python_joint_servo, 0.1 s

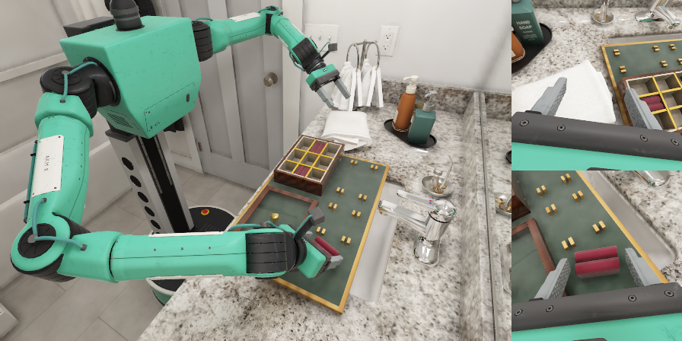R joints 63 44 -68 78 -74 52 -51, 732 -193 56, 28 70 -65, 93 -37 0, 78. L joints 88 78 -95 125 -128 41 44, 598 325 169, 74 -27 -62, -34 -94 0, 82. Torso joints 679. Base. Camera 822 -574 599, -43 65 -63, 86 50 -7
right.servo_j([1.096, 0.765, -1.181, 1.366, -1.284, 0.900, -0.889])
right.gripper.move(0.078)
left.servo_j([1.539, 1.356, -1.656, 2.176, -2.228, 0.719, 0.775])
left.gripper.move(0.082)
torso.move(0.679)
base.move(0.000, 0.000, 0.000)

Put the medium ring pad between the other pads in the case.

right.servo_j([1.097, 0.765, -1.181, 1.366, -1.284, 0.900, -0.887])
right.gripper.move(0.038)
